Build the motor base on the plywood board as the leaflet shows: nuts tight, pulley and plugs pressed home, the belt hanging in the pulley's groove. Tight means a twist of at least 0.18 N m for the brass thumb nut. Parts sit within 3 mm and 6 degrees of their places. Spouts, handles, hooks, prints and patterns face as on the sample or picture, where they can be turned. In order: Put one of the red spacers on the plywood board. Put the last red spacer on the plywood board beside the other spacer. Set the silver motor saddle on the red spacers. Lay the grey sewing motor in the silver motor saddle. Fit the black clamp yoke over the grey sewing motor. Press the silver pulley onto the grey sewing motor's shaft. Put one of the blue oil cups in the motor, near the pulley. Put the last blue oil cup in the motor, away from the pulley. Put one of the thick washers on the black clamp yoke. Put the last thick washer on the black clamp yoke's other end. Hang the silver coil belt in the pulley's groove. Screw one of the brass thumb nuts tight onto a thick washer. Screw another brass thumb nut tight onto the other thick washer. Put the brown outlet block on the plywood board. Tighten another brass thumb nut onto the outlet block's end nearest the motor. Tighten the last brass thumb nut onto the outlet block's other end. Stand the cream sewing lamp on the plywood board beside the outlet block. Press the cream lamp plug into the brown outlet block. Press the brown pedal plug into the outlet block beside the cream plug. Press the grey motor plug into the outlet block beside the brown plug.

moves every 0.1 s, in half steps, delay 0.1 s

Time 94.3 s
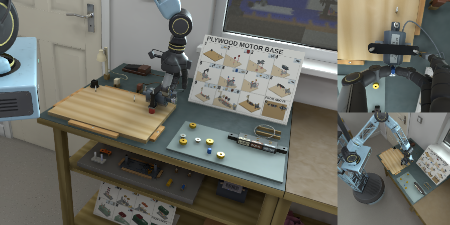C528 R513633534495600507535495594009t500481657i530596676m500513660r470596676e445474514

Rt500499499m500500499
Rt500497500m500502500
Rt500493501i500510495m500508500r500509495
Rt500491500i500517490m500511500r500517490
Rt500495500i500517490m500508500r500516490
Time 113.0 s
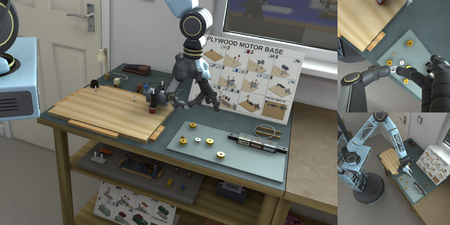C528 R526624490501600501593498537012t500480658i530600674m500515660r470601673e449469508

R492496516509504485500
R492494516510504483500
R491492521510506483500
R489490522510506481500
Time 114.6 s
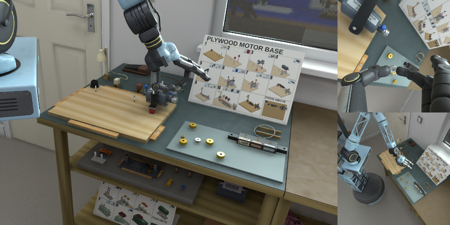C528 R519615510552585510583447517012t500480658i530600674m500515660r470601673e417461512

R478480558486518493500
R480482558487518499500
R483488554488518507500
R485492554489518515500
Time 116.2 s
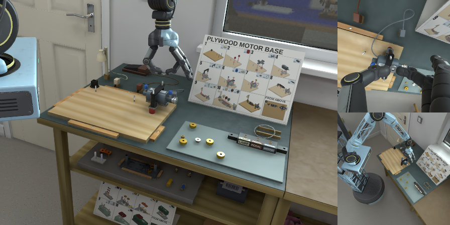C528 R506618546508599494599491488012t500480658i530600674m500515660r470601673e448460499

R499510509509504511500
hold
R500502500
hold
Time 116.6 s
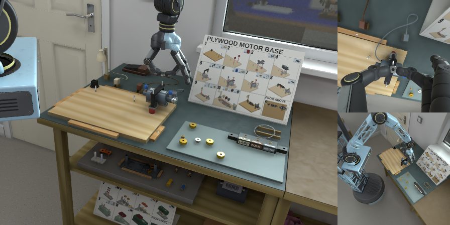C528 R505621549500600499599500486012t500480658i530600674m500515660r470601673e456461496

hold
hold
R500514500500500496500
R500526500499500492500
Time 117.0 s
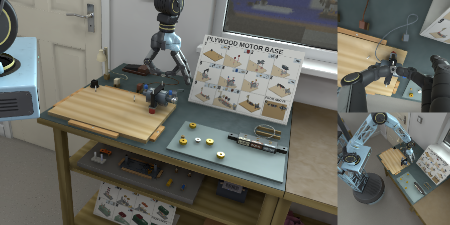C528 R505621549500600500599500486012t500480658i530600674m500515660r470601673e456461496

R498528501497500493500
R498522501498500494500
R500518500m500494497r500499500
R501518497
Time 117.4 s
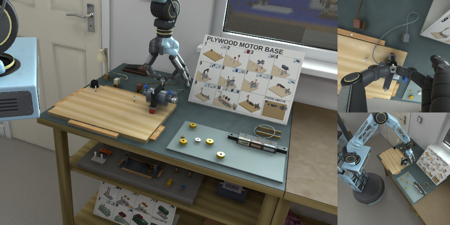C528 R505626549505600498599495486012t500480658i530600674m500515660r470601673e454464500

R502518499
R500516500
R500510500
hold
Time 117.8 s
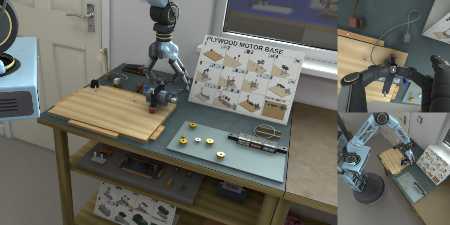C528 R506630549505600498599495486012t500480658i530600674m500515660r470600673e455466502

hold
hold
Rt500501500m500497499
Rt500501500m500499500
Rt500499500m500501500
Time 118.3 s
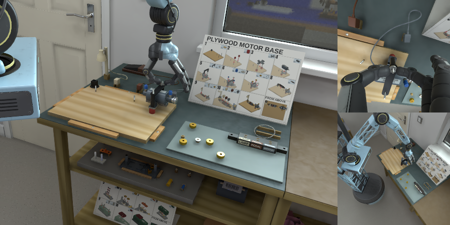C528 R506631549505600498599495486012t500480658i530600674m500515660r470600673e455467502

hold
Rt500498500m500502500
Rt500497500i500506497m500504500r500506497
Rt500494500i500515491m500507500r500514492
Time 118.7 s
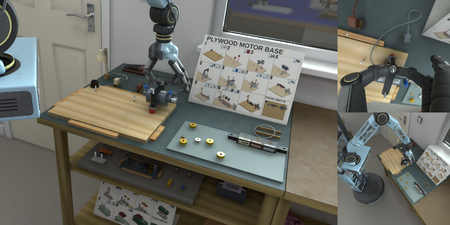C528 R506630549505600498599495486015t500479658i530601674m500517660r470600673e455467502

Rt500493500i500515490m500509500r500518488
Ri500512491r500515490
Rt500498500i500510492r500511492
Rt500499500i500508493r500506495
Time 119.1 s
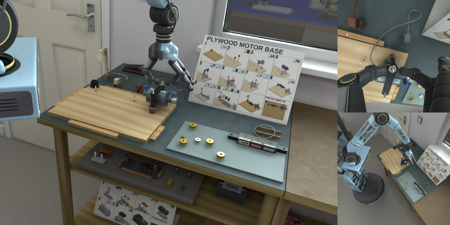C528 R506630549505600498599495486029t500473658i530616664m500525660r470618663e455467502

Ri500506495
Rr500502498
Rr500504496
hold
hold
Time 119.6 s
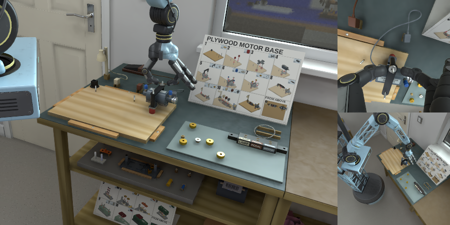C528 R506630549505600498599495486031t500472658i530625657m500526660r470622660e455467502

R500480500
R501460497500498500500r500503497
R510446481500490500500
R520450459499480503500
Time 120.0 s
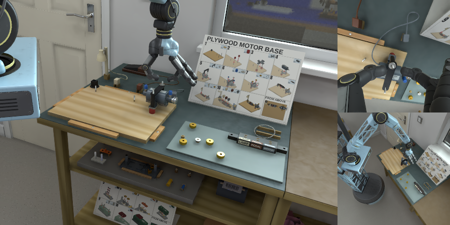C528 R506625548505600498599495487031t500471658i530625657m500526660r470621660e454464500

R535482436499468503500
R543520420499460503500r500503497
R547538414499456503500
R547540414499456503500
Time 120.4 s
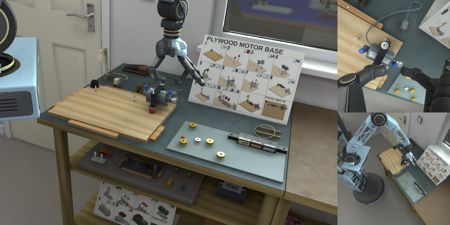C528 R513624534504600499599496513031t500472658i530625657m500526660r470620661e460459490

R547538412501456502500r500503497
R545540413499456503500
R547540412499456503500r500503497
R547538412499456503500r500503497
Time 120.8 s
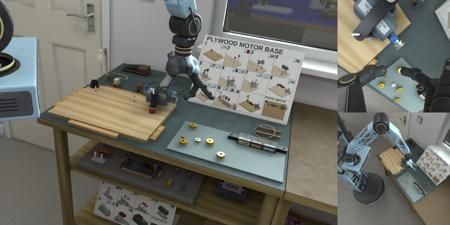C528 R523632515503600499589498545031t500472658i530625657m500526660r470619662e475462478

R547538412501456502500r500503497
R545540413501456502500r500507494
R544538417499458503500
R540534423499462503500r500508493
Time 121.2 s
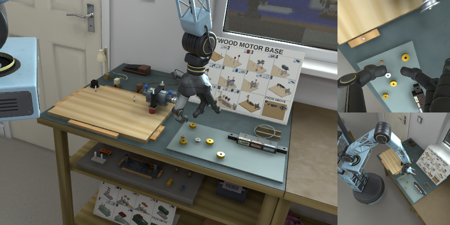C528 R533641497501600500569499572031t500472658i530625657m500526660r470620661e490468464

R532526440500470500500r500503497
R521518457500480500500
R511508480500490500500
hold
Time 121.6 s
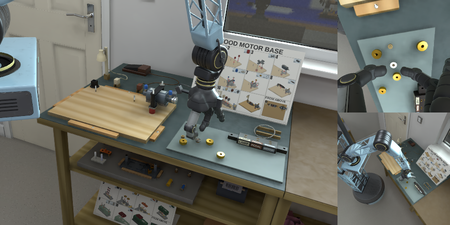C528 R539646485500600500553500585031t500472658i530625657m500526660r470625657e499473452

hold
hold
R498514501
R498528501
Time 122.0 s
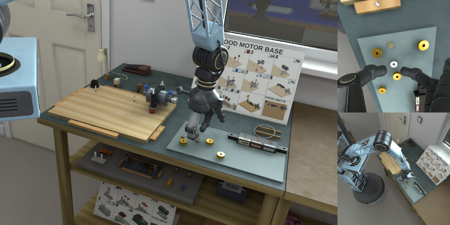C528 R539646485500600500553500585031t500472658i530625657m500526660r470625657e499473452

R501532502
R501522502
R500510500
hold
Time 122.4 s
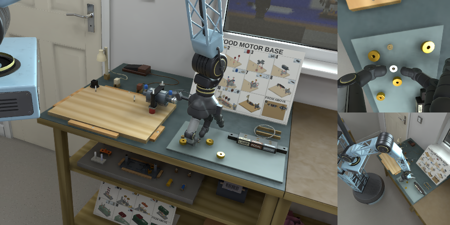C528 R539652485500600500553500585031t500472658i530625657m500526660r470625657e501477454

R500500500
hold
Rt500502500m500498500
Rt500505500m500495500
Rm500495500
Rt500504500m500495500
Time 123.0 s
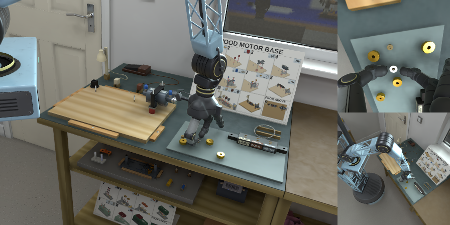C528 R539652485500600500553500585026t500474658i530625657m500523660r470625657e502478454

Rt500503500m500495500
Rt500503500m500495500
Rt500503500m500495500
Rt500504500m500495500
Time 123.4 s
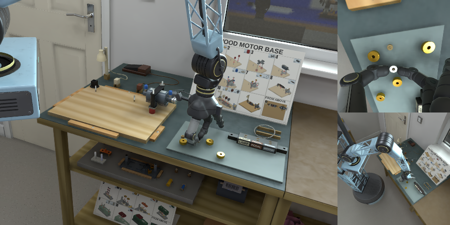C528 R539652485500600500553500585016t500478658i530625657m500517660r470625657e502478454

Rt500504500m500495500
Rt500504500m500500499
Rt500501499i500499501m500497498r500499501
Rt500502498i500495504m500494497r500493506
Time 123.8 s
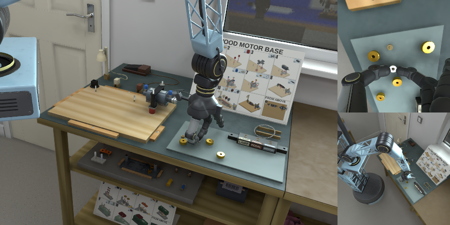C528 R539652485500600500553500585012t500481659i530625657m500516661r470625657e502477454

Rt500501498i500493506
Rt500502498i500493506m500493497r500492506
Rt500503498i500492506r500492506
R499492498i500492506r500492506
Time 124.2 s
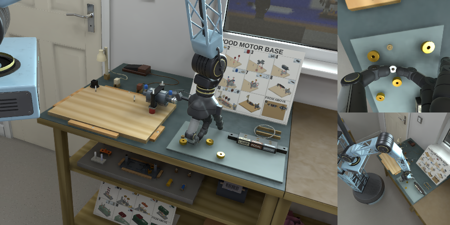C528 R539652485500600500553500585012t500480658i530618663m500515660r470617663e502478454

R497482499i500493505r500492505
R497476499i500493504r500492505
R497472503500502500500r500492505
R484468519500514500500i500496502r500492504
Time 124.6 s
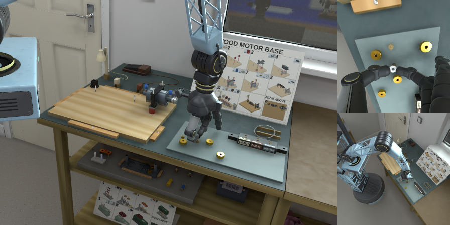C528 R539648485500600500553500585012t500480658i530608670m500515660r470607670e500475453

R466464538500528500500i500494503
R446462554500540500500
R437460562500546500500
R434460566500550500500
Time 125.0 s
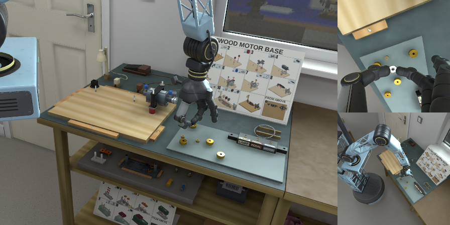C528 R530640494500600500572499570012t500480658i530602673m500515660r470600673e492468459

R434462567498550501500
R434462567499550503500
R434460567501550502500
R436460565500550500500
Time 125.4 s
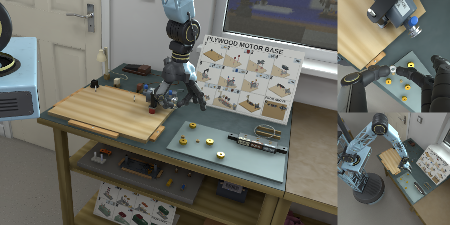C528 R516632508500600500592500538012t500480658i530601673m500515660r470600673e478461473

R434462566500548500500e428472542
R435464563500546500500e433476536
R443466556500544500500
R456474546500534500500
